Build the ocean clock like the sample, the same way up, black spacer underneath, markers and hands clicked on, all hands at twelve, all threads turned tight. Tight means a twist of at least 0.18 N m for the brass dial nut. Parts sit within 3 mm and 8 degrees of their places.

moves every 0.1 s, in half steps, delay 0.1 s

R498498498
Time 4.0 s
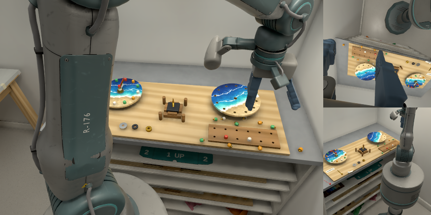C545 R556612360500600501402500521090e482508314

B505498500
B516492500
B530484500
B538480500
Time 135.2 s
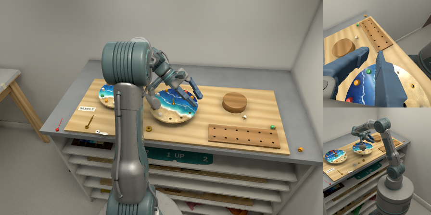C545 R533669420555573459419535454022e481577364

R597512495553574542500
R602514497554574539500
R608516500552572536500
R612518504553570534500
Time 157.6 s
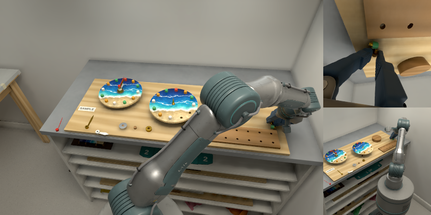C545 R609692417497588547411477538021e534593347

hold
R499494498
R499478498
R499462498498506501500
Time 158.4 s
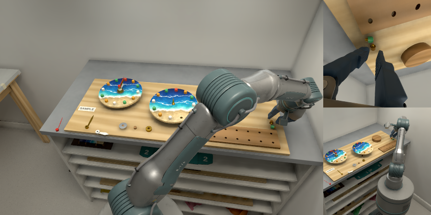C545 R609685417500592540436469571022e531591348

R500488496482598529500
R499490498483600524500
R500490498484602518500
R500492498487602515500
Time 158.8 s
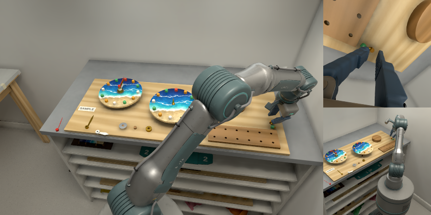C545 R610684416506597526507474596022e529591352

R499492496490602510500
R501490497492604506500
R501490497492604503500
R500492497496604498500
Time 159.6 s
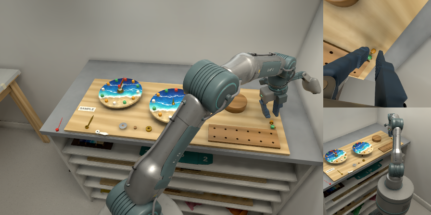C545 R611682416523597499597477499022e525591359

R502510498501544492500
R503516497
R501512497
hold
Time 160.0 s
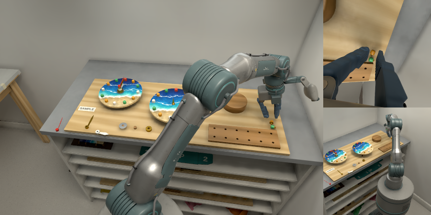C545 R612685416525597495595474481022e525593361

R497498499
hold
R499500498500502500500
R504510499500514500500
R507522497500524500500
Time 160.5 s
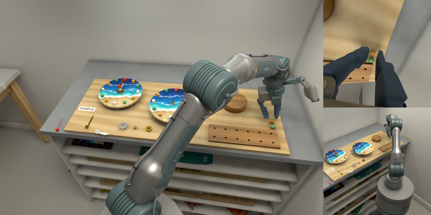C545 R612685416525597494594474479022e526594362

R507530497500526500500
R505530497500520500500
R503524496502512499500
R499518498
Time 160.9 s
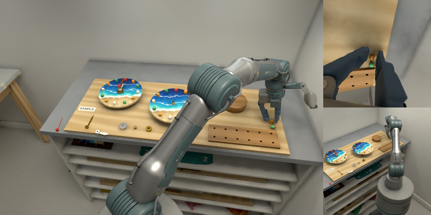C545 R614692416523597490590475464022e529598364

R496510498
hold
hold
hold
hold
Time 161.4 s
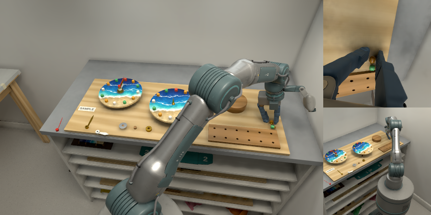C545 R614694416524597491589475462021e529599364

R499504498497500499490
hold
hold
hold
hold
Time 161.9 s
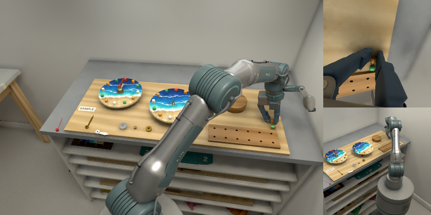C545 R614694416524597490589474463014e530599365

hold
R498482497
R492462498502496503500
R459446502507484515500
R420444506515468529500
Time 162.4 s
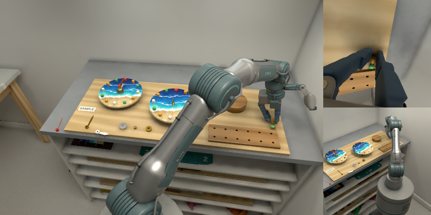C545 R613689416522597491591476465014e527596362

R386450509524454542500
R367458510533444552500
R357464511545438555500
R357466514557436555500
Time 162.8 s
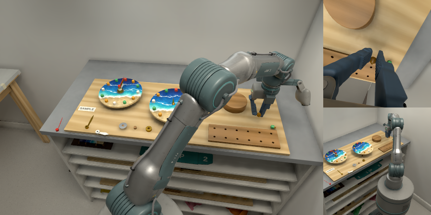C545 R588680418491599512600509498014e521586353

R360466514571440552500
R362466515581448549500
R362466514591460543500
R362466515597472538500
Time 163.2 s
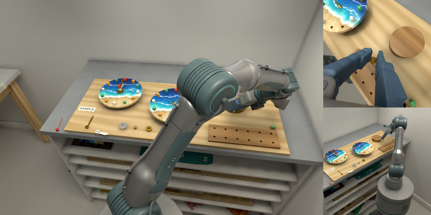C545 R559674421448572546582528549014e521583346

R363468514594488533500
R368476512584502529500
R387490508568512522500
R412506504550516517500
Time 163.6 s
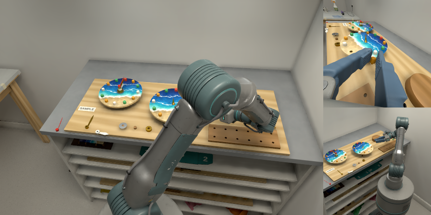C545 R531669424435521573575506566014e521583346

R449518501527510511500
R480524500
hold
R497504498
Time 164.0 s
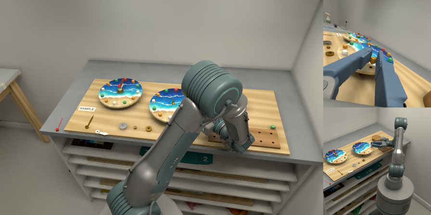C545 R523673425439504579579500561014e525587349

hold
hold
R499504502
R498508503
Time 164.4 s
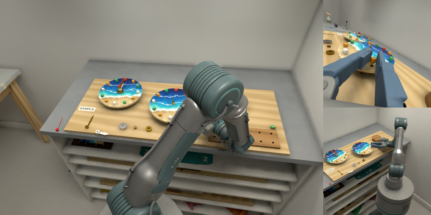C545 R522673424439504579579500562014e525587350

R498510503
R496506502
R496506499
R497506498
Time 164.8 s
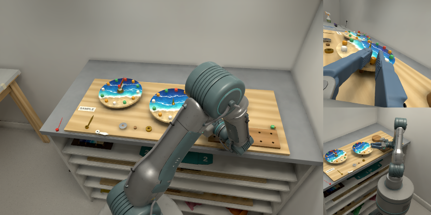C545 R522676425438504579579500562014e526588351

hold
hold
hold
R498496499
R498494499500500500510
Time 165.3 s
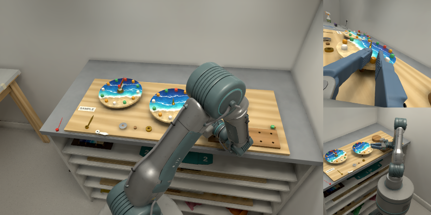C545 R522677425439504579579500562014e526589351

R498496499500500500507
hold
hold
R497494500
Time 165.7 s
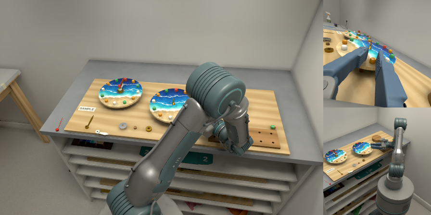C545 R522676425439504579579500562021e526589351

R500478500502500497500
R508464499505496491505
R541464494509490469500
R579472490519484445500
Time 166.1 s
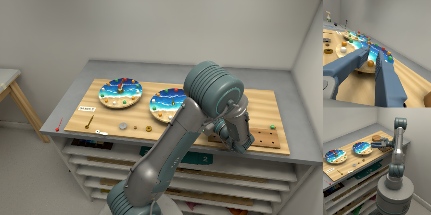C545 R524672425437506577577495563023e524586348

R607484483525474425500
R618496478522466414500
R617504476519458411500
R615508475516454410500
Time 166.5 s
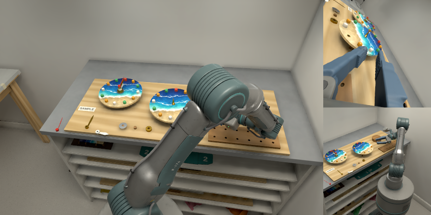C545 R548669422432532566545447572026e528587345

R616512478511448410500
R616514476506444412500
R621518474502438418500
R626520474496436422500
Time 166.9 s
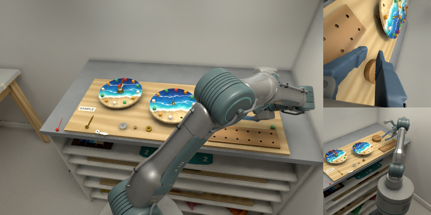C545 R573672417443570543474435571026e532592348

R632524473491438427500
R630526473488442436500
R611534477485450451500
R583538485483460465500
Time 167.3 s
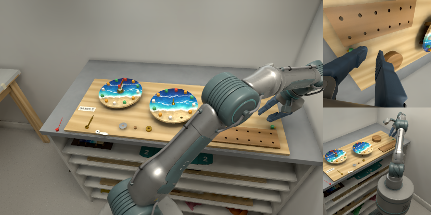C545 R601677411471594518420466550026e539601354

R542536491489478481500
R509530499497492492500
R495516499
R493506500499500498500
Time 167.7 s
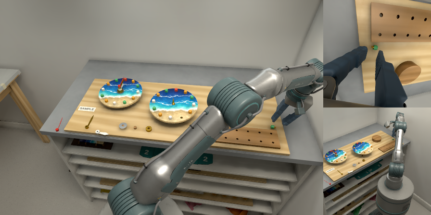C545 R609685410481598509411479539026e541604356

hold
hold
R493510500
R489522502500502500500
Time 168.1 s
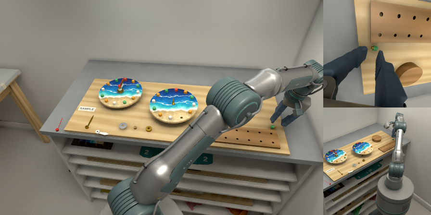C545 R609685410481598508410480540026e540604357

R488528503
R491526501500502500500
R495524499
R497520499
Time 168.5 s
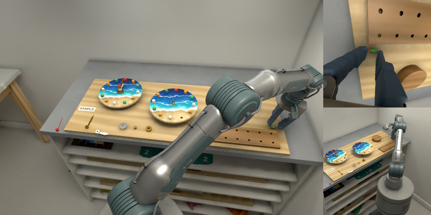C545 R607692410481598508411479541026e540605357

R497512499
hold
hold
hold
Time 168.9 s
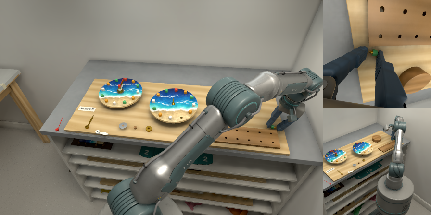C545 R608694410482598508411480541026e540605357

R496504498501500502486
hold
hold
hold
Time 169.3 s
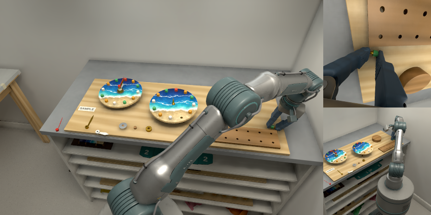C545 R607694410481598509411479541019e541605357

hold
R497500499500500500492
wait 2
R497494499
R497488502
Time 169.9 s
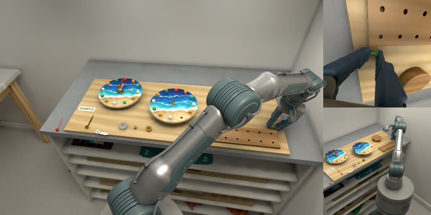C545 R607694410481598509411479541019e541605357

R496482512
R496482524
R497494525
R497506523
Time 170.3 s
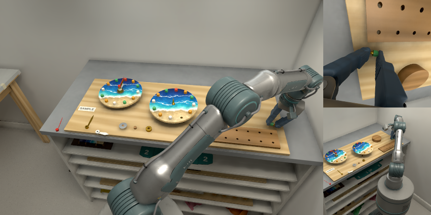C545 R607691414481598509411479541019e541607359

R497508511
R497506502
R497502499
hold
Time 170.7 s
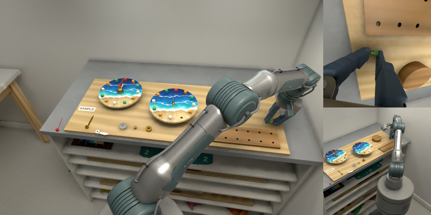C545 R607694416481598509411479541019e541608360

hold
hold
R498496497500500500510
R498496497500500500508
hold
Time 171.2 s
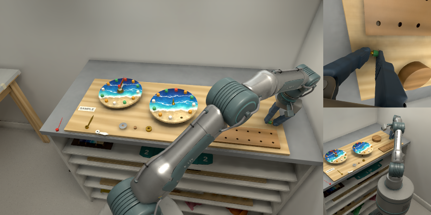C545 R607694416481598509411479541022e541608360

hold
R497498499
R497482499
R497466499500506500500
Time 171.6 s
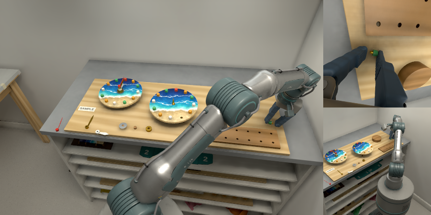C545 R607693416481598509411479541027e541608360

R496460498498530497500
R494464494497558495495
R492472493497578492500
R495480494499590493500
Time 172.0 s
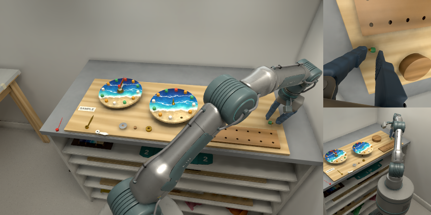C545 R607686416486598512427482566027e536600357

R494484495502594494500
R496484495505596496500
R496484494509594499500
R495486493510592499500
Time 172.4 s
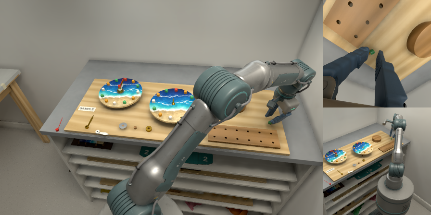C545 R606683415500598519486482597022e528591353

R496492494510582501500
R496498499511566502500
R498510501506538500500
R499516503502514499500
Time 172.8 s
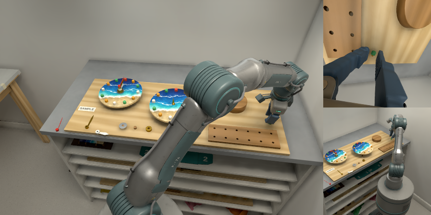C545 R606683415510597524539474588022e524587350

R498512501
hold
R498496497
hold
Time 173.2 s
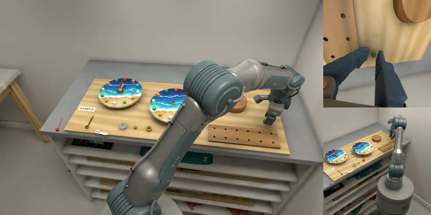C545 R606685415511597523541474587022e524587351

hold
hold
R502510506500498500500
R505522511500496500500
R505530511
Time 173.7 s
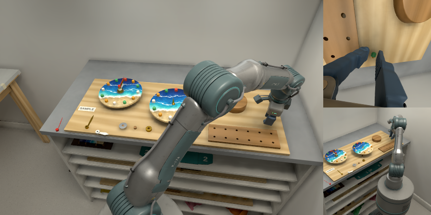C545 R606687416511597523540474588022e526589352

R504528507
R502522503502498499500
R500518500
R496510498
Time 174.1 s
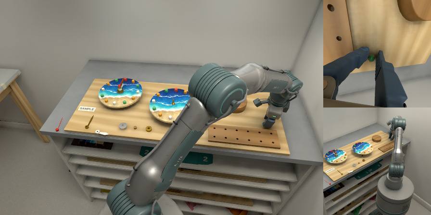C545 R608693417510597524539474589022e528591354

hold
R497504499
R497504499500500500490
hold
